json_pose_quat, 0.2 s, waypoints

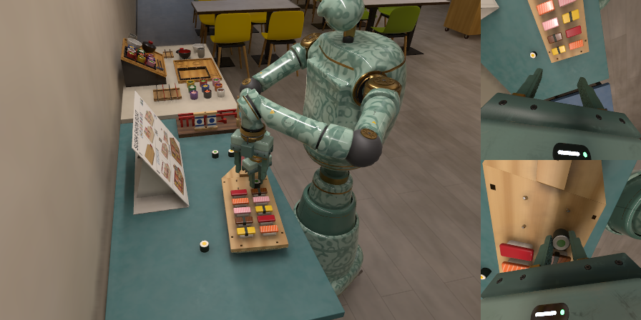R 379 57 841, -1 -1 -100, -93 -36 1, 31. L 480 302 1091, 0 0 -100, -79 61 0, 69. Base. Camera 734 1101 1713, -22 -79 -57, -97 26 1
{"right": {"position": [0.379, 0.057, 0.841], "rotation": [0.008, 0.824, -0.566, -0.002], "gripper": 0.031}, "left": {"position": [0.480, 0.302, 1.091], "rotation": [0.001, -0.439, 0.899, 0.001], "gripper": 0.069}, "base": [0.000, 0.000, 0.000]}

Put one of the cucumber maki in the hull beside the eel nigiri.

{"right": {"position": [0.379, 0.057, 0.837], "rotation": [0.007, 0.824, -0.566, -0.002], "gripper": 0.025}}
